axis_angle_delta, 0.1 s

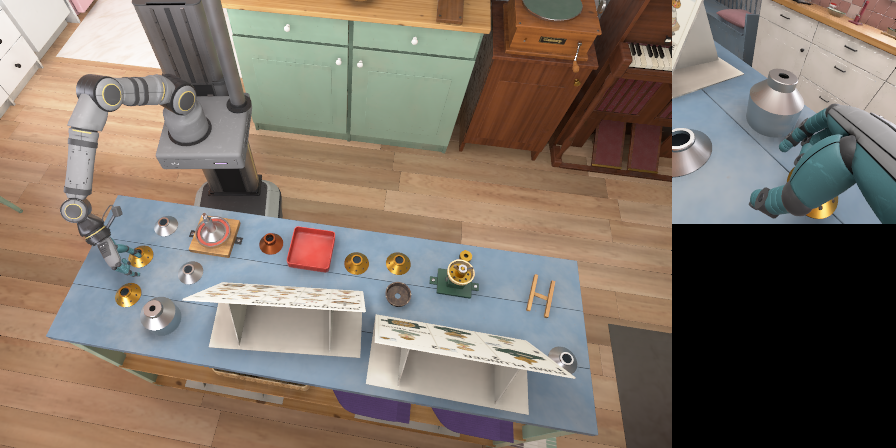R 568 -66 84, -8 46 -88, 99 16 -1, 30, tips 13 10 105, 13 69 106, 5 37 62. Base. Camera 1094 510 1203, -51 0 -86, 1 100 -1

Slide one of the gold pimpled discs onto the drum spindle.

position: 2.7 -4.7 -1.3; rotation: -0.01 -0.02 -1.00 12.0; gripper: 3.0; thumb: 0.0 0.0 0.0; index: 0.0 0.0 0.0; middle: 0.0 0.0 0.0
